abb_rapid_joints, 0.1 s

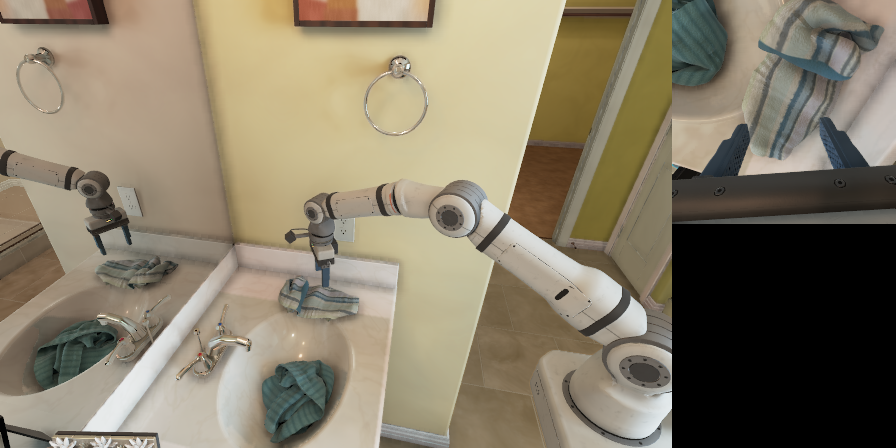R joints 23 60 53 0 67 -52, 723 -279 1011, 0 0 -100, 48 -88 0, 71. Torso joints 604. Camera 499 548 1694, 18 -84 -51, -98 -21 0
MoveAbsJ [22.9,59.6,53.4,0.3,67.1,-51.5], vmax, fine, tool0;
g_MoveTo 70.6;
Set_torso [604.3];

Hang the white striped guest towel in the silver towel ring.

MoveAbsJ [22.9,59.4,53.9,0.0,67.2,-41.4], vmax, fine, tool0;
